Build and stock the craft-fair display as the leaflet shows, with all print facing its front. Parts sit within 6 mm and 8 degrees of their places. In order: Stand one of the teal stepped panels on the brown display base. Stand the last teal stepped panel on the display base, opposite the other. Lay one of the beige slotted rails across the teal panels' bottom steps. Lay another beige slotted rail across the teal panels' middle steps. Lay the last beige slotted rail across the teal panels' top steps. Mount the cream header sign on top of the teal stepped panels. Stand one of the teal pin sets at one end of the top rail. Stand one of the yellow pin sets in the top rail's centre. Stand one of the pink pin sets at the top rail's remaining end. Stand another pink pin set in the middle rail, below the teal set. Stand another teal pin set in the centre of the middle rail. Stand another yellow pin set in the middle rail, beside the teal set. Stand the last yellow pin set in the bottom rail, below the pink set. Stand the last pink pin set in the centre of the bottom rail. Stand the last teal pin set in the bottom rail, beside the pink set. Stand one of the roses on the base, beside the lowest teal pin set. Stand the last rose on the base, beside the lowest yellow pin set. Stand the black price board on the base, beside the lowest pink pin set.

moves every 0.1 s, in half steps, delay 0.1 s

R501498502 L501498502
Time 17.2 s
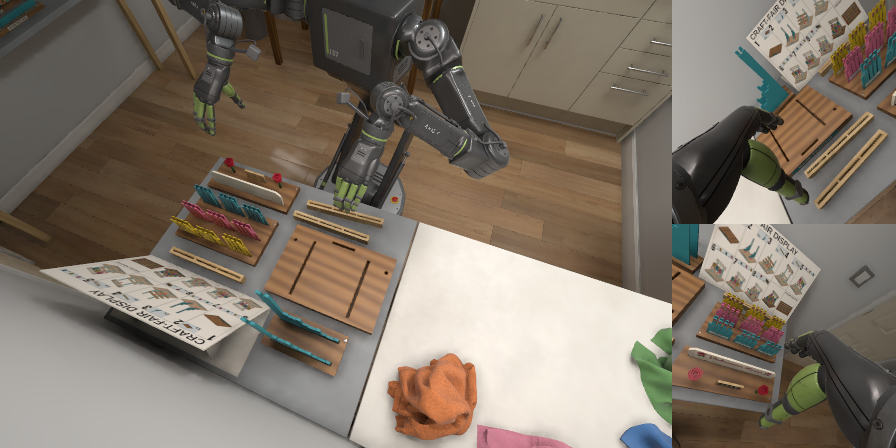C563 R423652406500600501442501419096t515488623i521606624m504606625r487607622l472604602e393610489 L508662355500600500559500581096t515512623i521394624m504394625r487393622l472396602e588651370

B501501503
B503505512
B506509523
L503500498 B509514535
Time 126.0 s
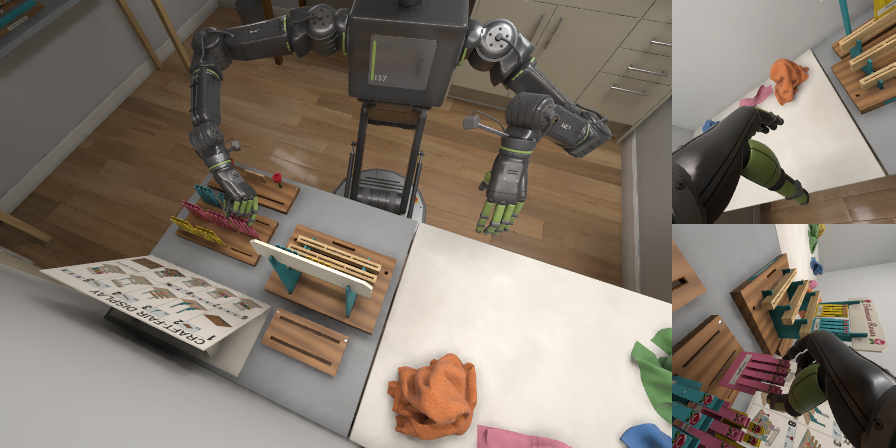C563 R432684346477578441593500464032t515514624i515579625m506544564r490541557l479541552e411634455 L584661340500600501521499598096t515512623i521394624m504394625r487393622l472396602e652651386

R566428478e501488471
R575432472m500501499r500502499
R578436470499500498500
R582442468
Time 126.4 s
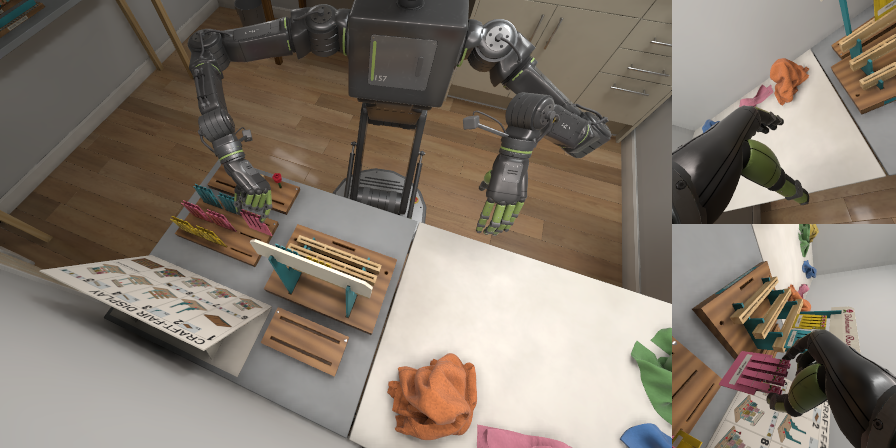C563 R445671342477578441593501464032t515514624i515579625m506545563r490542556l478542551e411631448 L584662340500600501521499598096t515512623i521394624m504394625r487393622l472396602e652652386

R584448464
R586450463
R585454462e525484426
R585458459e531478422
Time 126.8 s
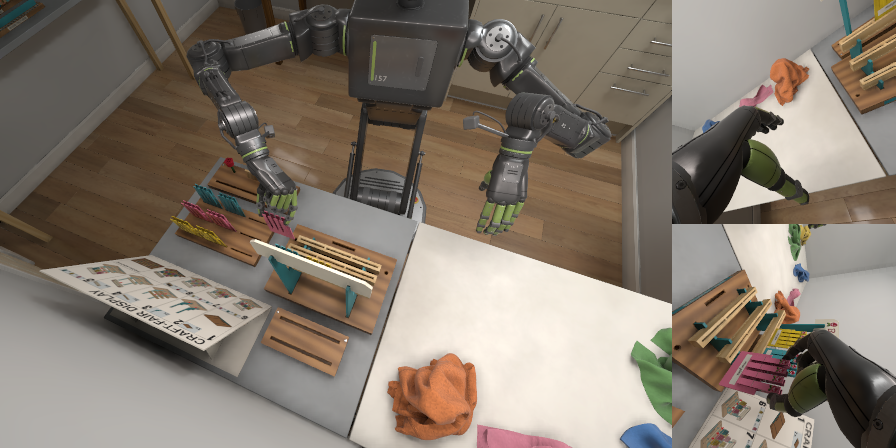C563 R465658333477578441593500464033t515514624i515579625m506545562r490543556l478542551e414630434 L584662340500600501521499598096t515512623i521394624m504394625r487393622l472396602e652652386

R586462456498500501500
R585464454
R585468452
R584474450
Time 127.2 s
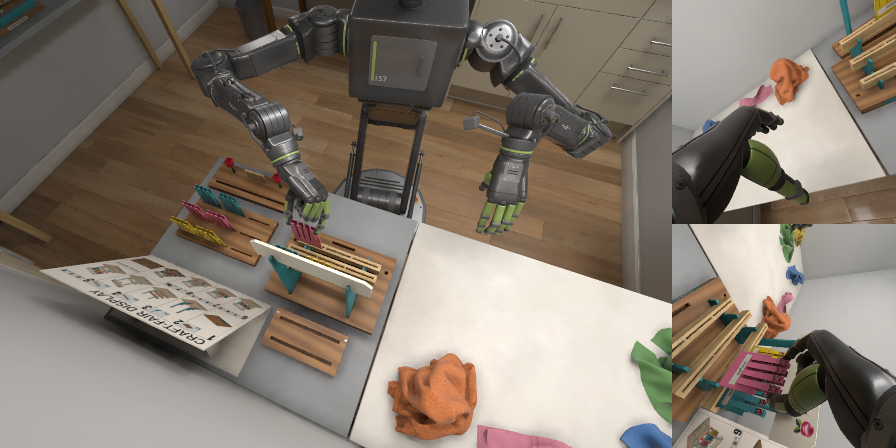C563 R484651322476577441593501463033t515514624i515579625m506545562r490543556l478542551e423626416 L584662340500600501521499598096t515512623i521394624m504394625r487393622l472396602e652652386

R582482447
R579492442
R569504436
R556520435e567502449
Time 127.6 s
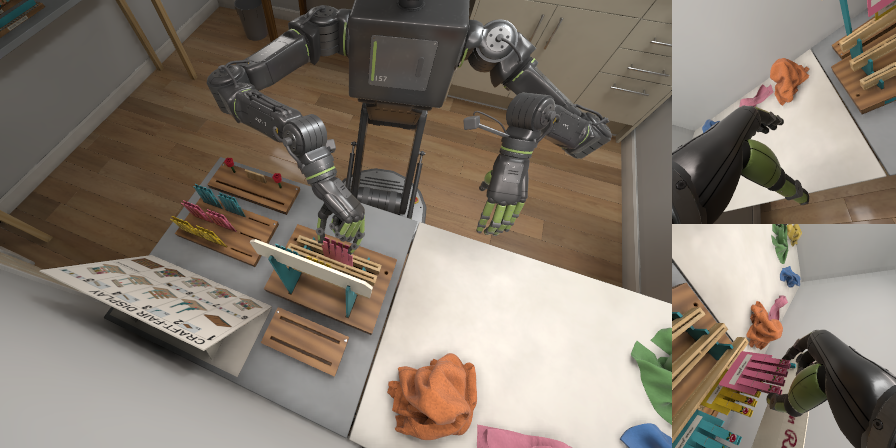C563 R500648311476577441593501463033t515514624i515579625m506545562r490543556l478542551e437624400 L584662340500600501521499598096t515512623i521394624m504394625r487393622l472396602e652651386

R537530449
R515530472
R500526493
R497510502
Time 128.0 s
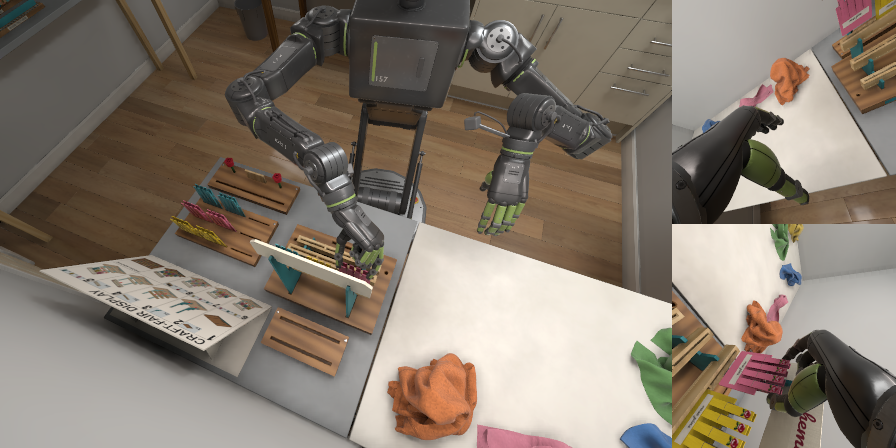C563 R509654299476577441593501463033t515514624i515579625m506545562r490543556l478542551e448625391 L584662340500600501521499598096t515512623i521394624m504394625r487393622l472396602e652652386

hold
hold
hold
hold
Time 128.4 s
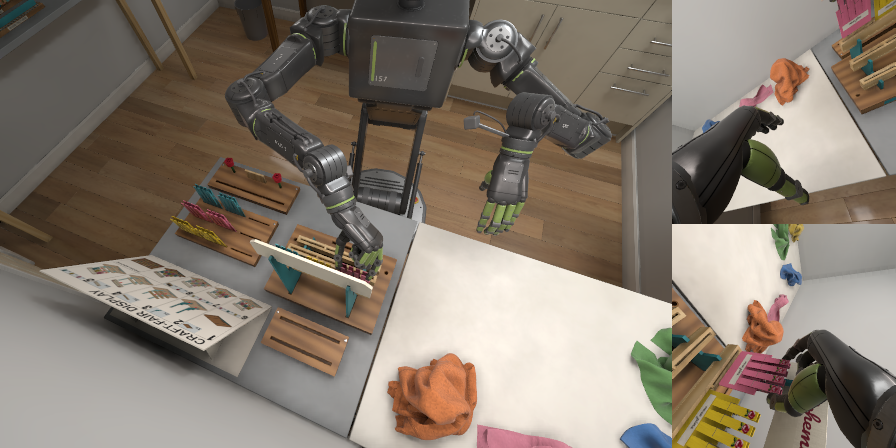C563 R509655299476577441593501463033t515514624i515579625m506545562r490543556l478542551e448626391 L584662340500600501521499598096t515512623i521394624m504394625r487393622l472396602e652652386

Rt500513499
R495498503
hold
hold
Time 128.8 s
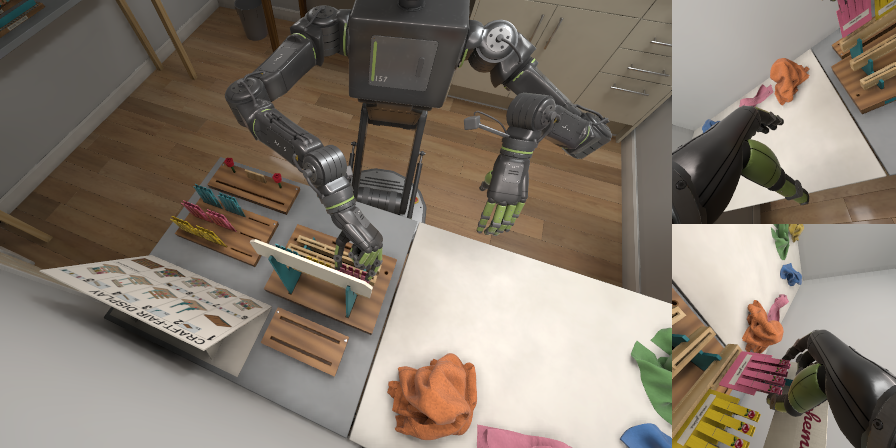C563 R509655299476577441593501463033t515514625i515578625m506545562r490543556l478542551e448626391 L584662340500600501521499598096t515512623i521394624m504394625r487393622l472396602e652652386

hold
R499504503503500501500
R499510503503502501500
R499512503
R499512503500500500500
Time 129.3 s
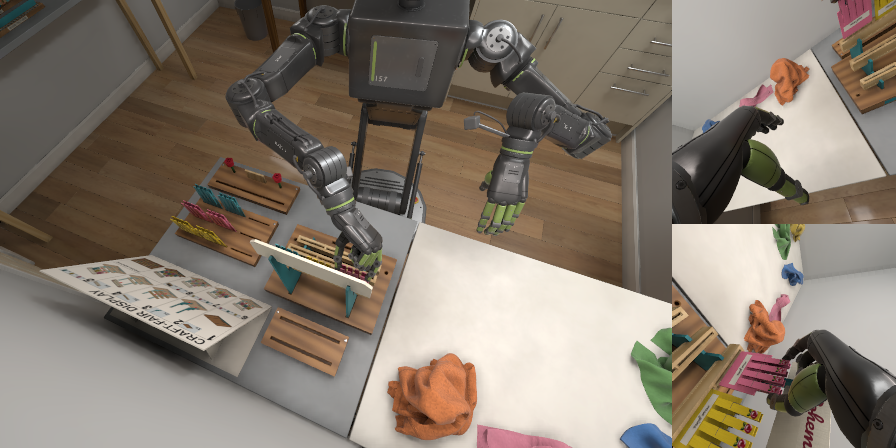C563 R509657299476578442593501463033t515514625i515578625m506545562r490543556l478542551e449626391 L584662340500600501521499598096t515512623i521394624m504394625r487393622l472396602e652652386

R498514504
R498514504
R498508504
hold
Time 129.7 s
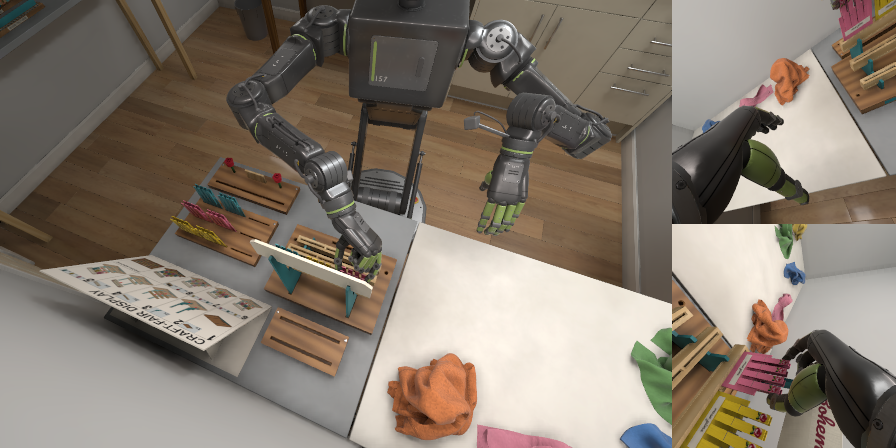C563 R509660299476578442593501463033t515514625i515578625m506545562r490543556l478542551e448628391 L584662340500600501521499598096t515512623i521394624m504394625r487393622l472396602e652652386

hold
R499498503t500510499i501489499
Rt500504500i500496500
Rt500499500i500501500
Rt500497500i500503500
Rt500495500i500505500
Rt500495500i500506500m500499505r500498504l500499504
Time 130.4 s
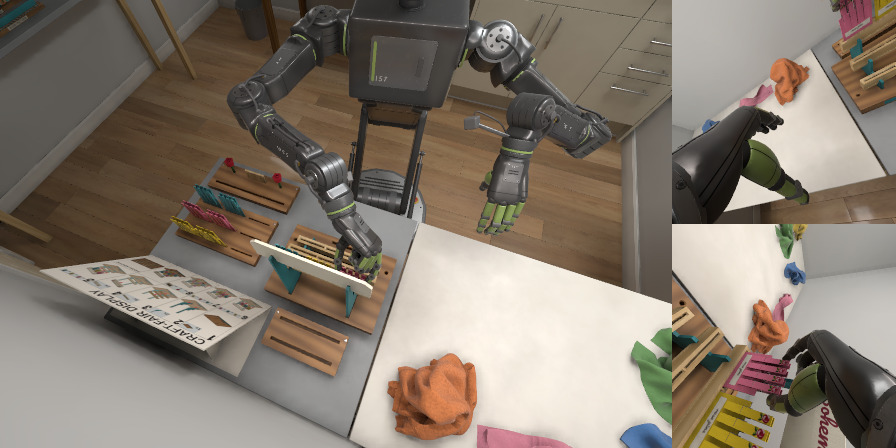C563 R509660299476578442593501463036t514512625i515580626m506545562r490543556l478542551e448629391 L584662340500600501521499598096t515512623i521394624m504394625r487393622l472396602e652652386

Rt500497500i500504500m500498507l500499503
Rt501499500m500499508r500498507l501498506
Rt501501500m500500507l500500503
Ri500499500m500500505r500500503l500500503
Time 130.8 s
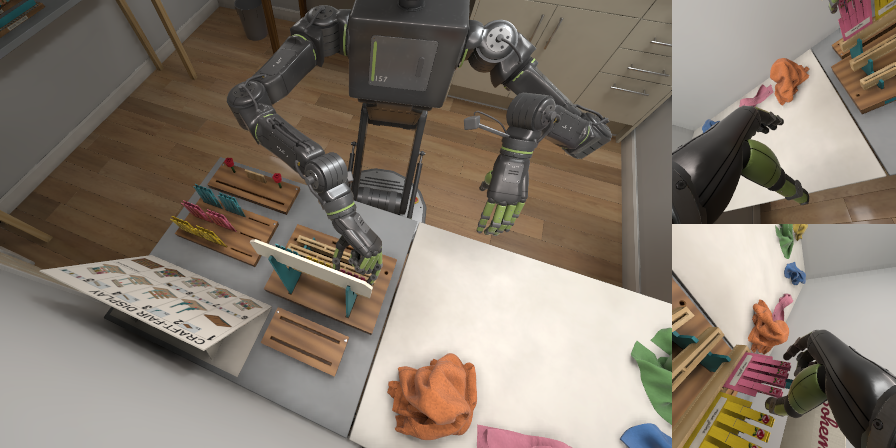C563 R509661299476578442593501463041t514508625i515585626m506544568r490541559l478541554e448629391 L584662340500600501521499598096t515512623i521394624m504394625r487393622l472396602e652652386

Rr500500502l500500502
Rr500500502
Rr500500502
R498494504r500500502l501500501
R498472504
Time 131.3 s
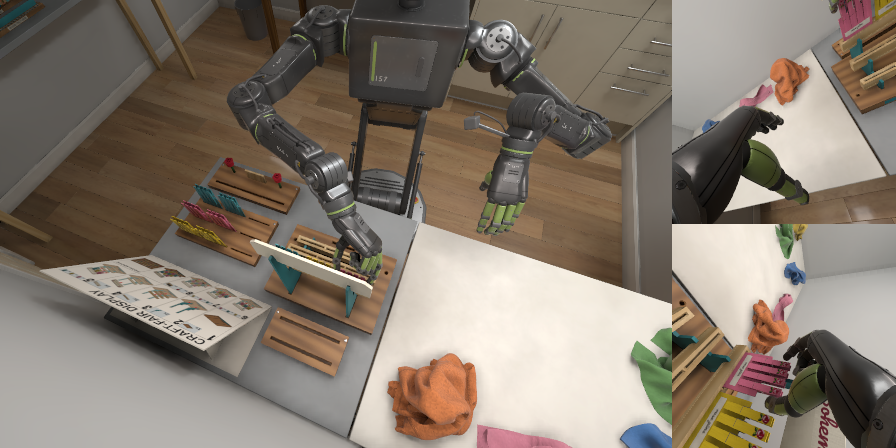C563 R509661299476578442593501463040t515509625i515585626m506543574r490541565l478540558e448629391 L584662340500600501521499598096t515512623i521394624m504394625r487393622l472396602e652652386

R494452506t500497500i501503500r500499501
R476450518l500499501
R450460533i500503500
R428478551499500498500e435496547
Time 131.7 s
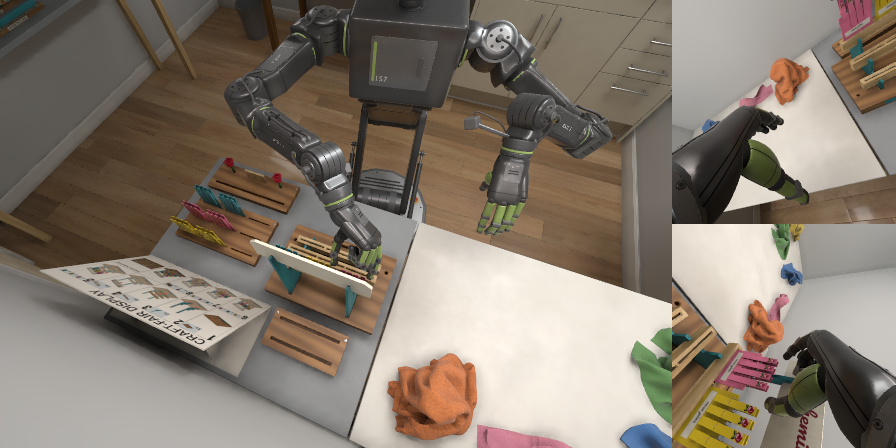C563 R507653301475578442593501463043t515507625i515587626m506543574r490540566l479539559e447625392 L584662340500600501521499598096t515512623i521394624m504394625r487393622l472396602e652652386

R414494563e424502564
R410506563e427510569
R410514563500498500500e433516574
R411514562e440514577
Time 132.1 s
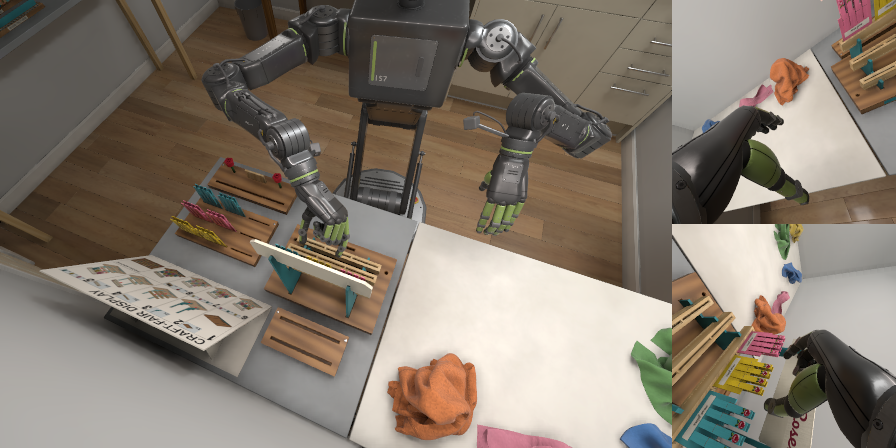C563 R489651313476577441593500463044t515506625i515588626m506543574r490540566l479539560e431626406 L584662340500600501521499598096t515512623i521394624m504394625r487393622l472396602e652651386

R412518559e446514580
R412522559e454510581
R411526558
R412530555
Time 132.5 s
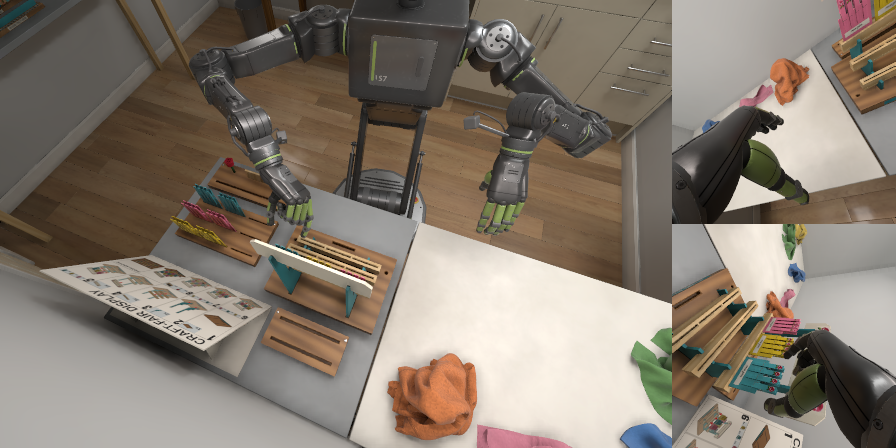C563 R472654324477577441593500464044t515506625i515588626m506543574r490540566l479539560e418628424 L584661340500600501521499598096t515512623i521394624m504394625r487393622l472396602e652652386

R412530552
R412536552
R413538549
R414542547
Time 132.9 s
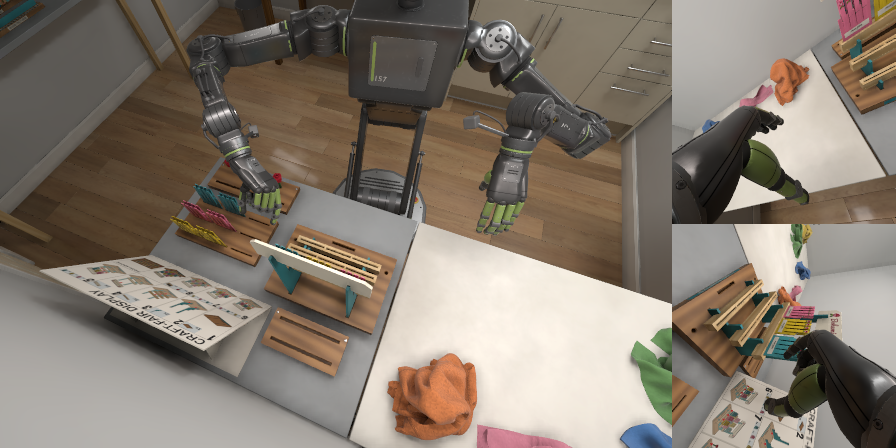C563 R450663338477577441593500464044t515506625i515588626m506543574r490540566l479539560e412631443 L584661340500600501521500598096t515512623i521394624m504394625r487393622l472396602e652652386

R414544544
R415546541
R415550541
R415554538
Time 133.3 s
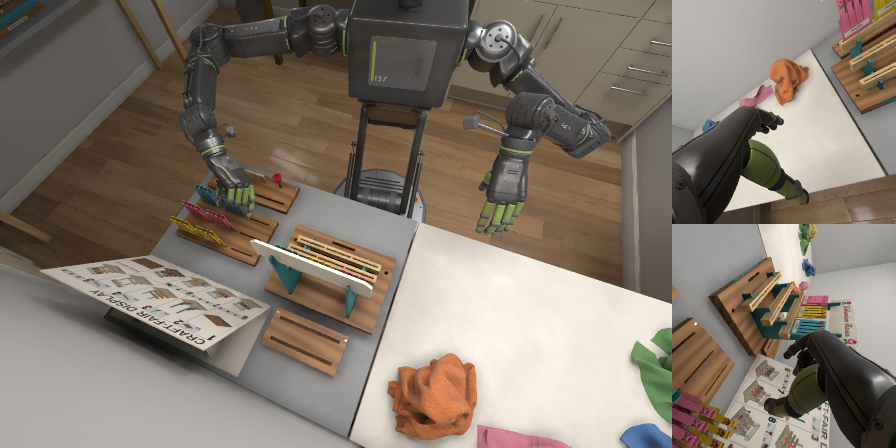C563 R430673347478578441593499464044t515506625i515588626m506543574r490540566l479539560e410632456 L584661340500600501521499598096t515512623i521394624m504394625r487393622l472396602e652652386

R421554532
R438544525499500503500
R457530517
R480514510
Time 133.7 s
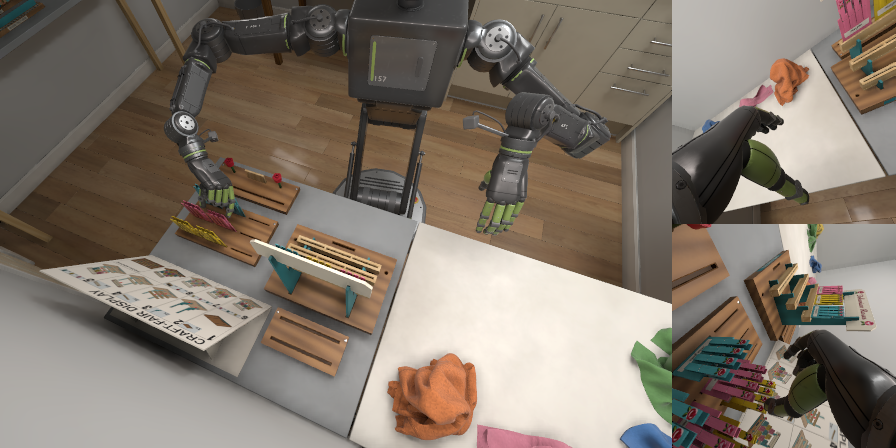C563 R413685354477577441593499464044t515506625i515588626m506543574r490540566l479539560e410632461 L584661340500600501521499598096t515512623i521394624m504394625r487393622l472396602e651652385

R496504505
R501498502
hold
hold
hold
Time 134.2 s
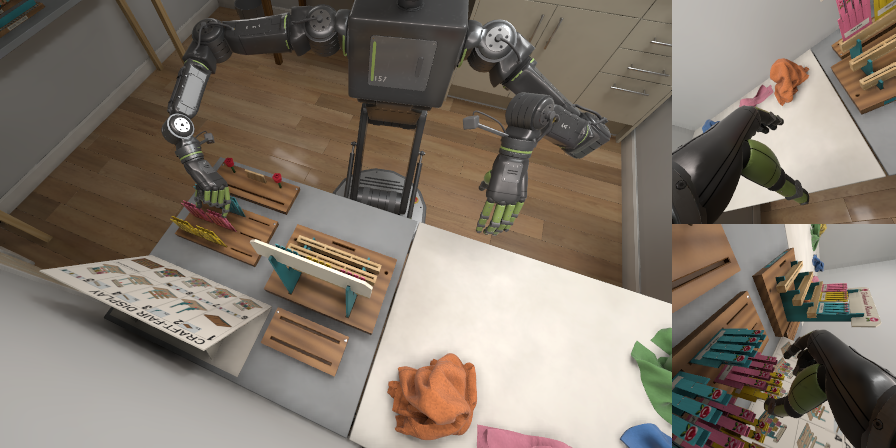C563 R410687355477577441593500464044t515506625i515588626m506543574r490540566l479539560e410633462 L584661340500600501521499598096t515512623i521394624m504394625r487393622l472396602e651652385

R504496500
R507496500
hold
R503498501
hold
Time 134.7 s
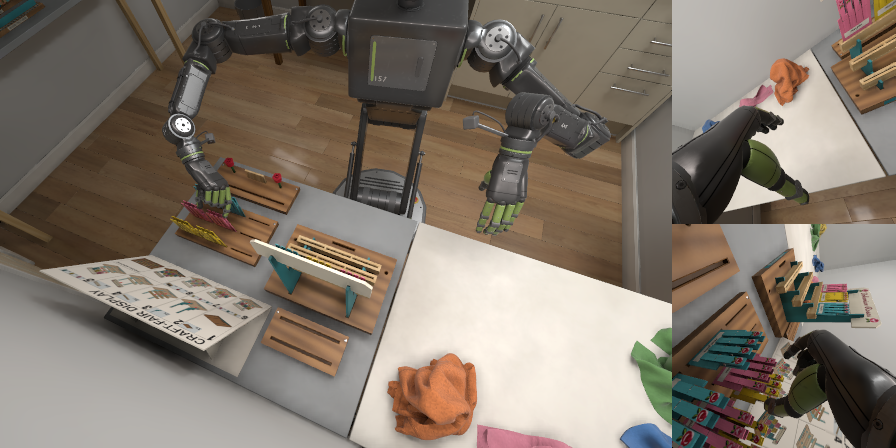C563 R411687355477577441593500464044t515506625i515588626m506543574r490540566l479539560e410633462 L584661340500600501521499598096t515512623i521394624m504394625r487393622l472396602e651652385

hold
R501510502e500498496
R501524502e500502493
R501528502e500504493
R501524502
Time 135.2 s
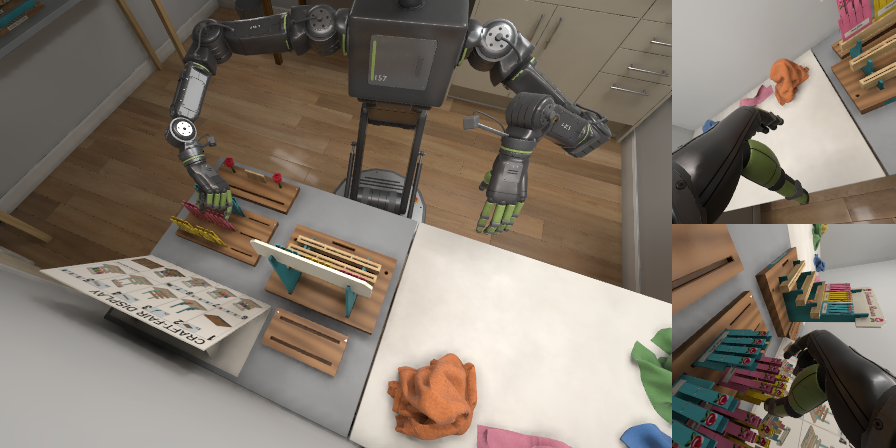C563 R411690355477577441593500464044t515506625i515588626m506543574r490540566l479539560e410633461 L584661340500600500521499598096t515512623i521394624m504394625r487393622l472396602e652651386

R501512502500500500500
hold
hold
Rt500504500i500496500
hold
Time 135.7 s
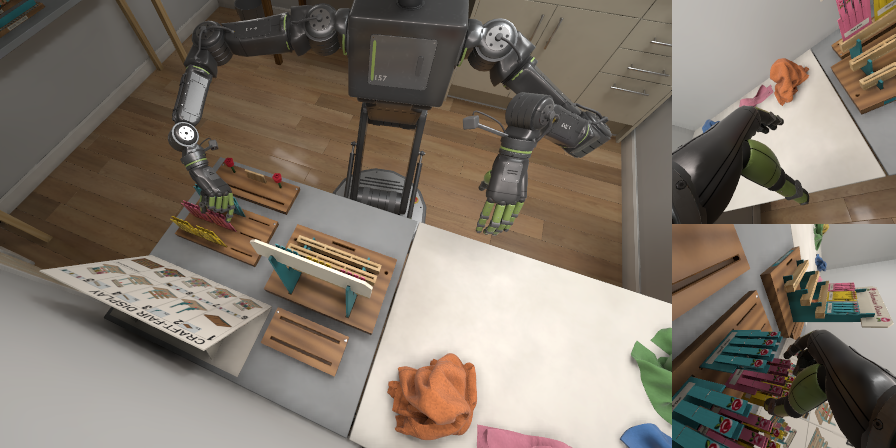C563 R411693355477577441593500464044t515506625i515588626m506543574r490540566l479539560e410633460 L584662340500600501521499598096t515512623i521394624m504394625r487393622l472396602e652651386

hold
Rt500503500i500496500
Rt500503500i500496500
Rt500503500i500496500
Rt500503500i500495500
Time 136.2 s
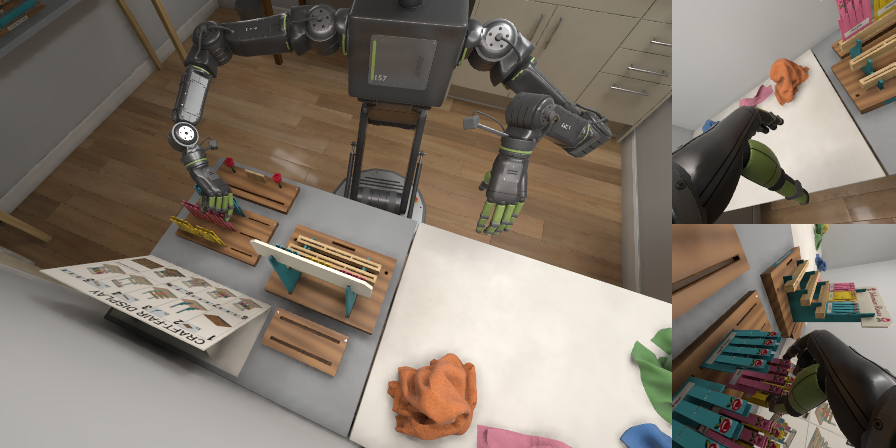C563 R411693355477577441593500464036t515511625i515582626m506543574r490540566l479539560e410633460 L584661340500600501521499598096t515512623i521394624m504394625r487393622l472396602e652651386

Rt500503500i500495500
Rt500499500i500499500
Rt500505499i501495499r500500499l500500499
Rt500510499i501490499m500500497r500500497l501500497
Rt501514498i502488498
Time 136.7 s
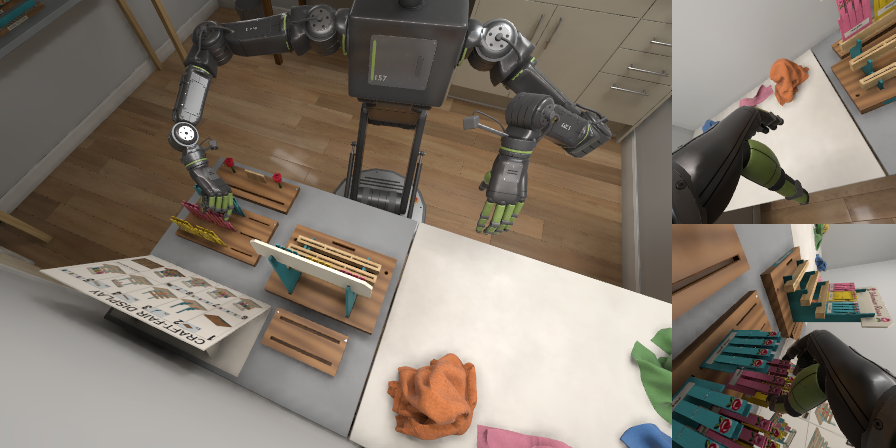C563 R411693355477577441593500464034t515512624i515579625m506543574r490540566l478539559e410633460 L584661340500600501521499598096t515512623i521394624m504394625r487393622l472396602e652651386

Rm500500497r500500497l501501497
Rt501514498i501486498m500500497r500500497l501501497
Rm500500497r500500497
Rm500500497r500500497l500500498
Rm500500497r500500497l500500498
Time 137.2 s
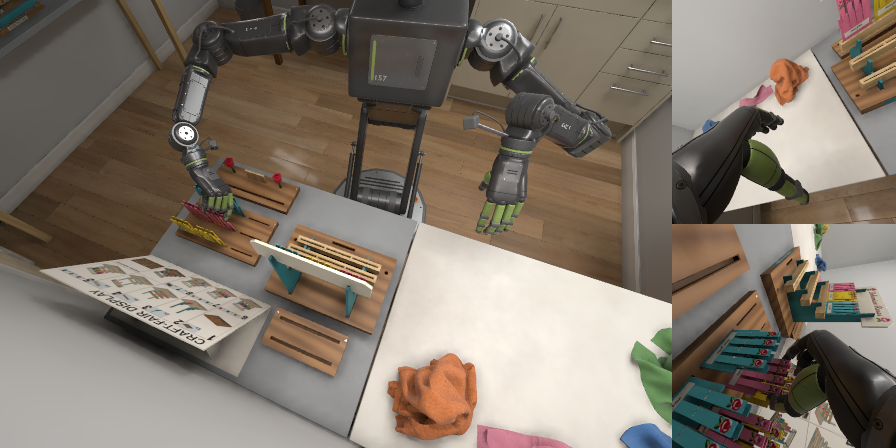C563 R411693355477577441593500464032t515514624i515578625m506544569r490540561l479540555e410633460 L584661340500600501521499598096t515512623i521394624m504394625r487393622l472396602e652651386

R501494502
R501478502m500500497r500501498l500501498
R504460500
R515452493
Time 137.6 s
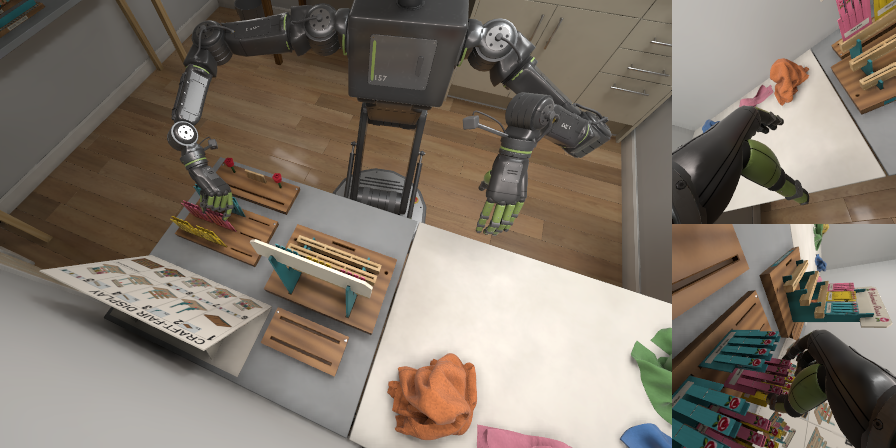C563 R411692355477577441593500464032t515514624i515578625m506544566r490540558l479540553e410633460 L584662340500600501521499598096t515512623i521394624m504394625r487393622l472396602e652651386

R529448487m500501498r499501499l500501499
R552444475
R574440464
R588444460r500501499
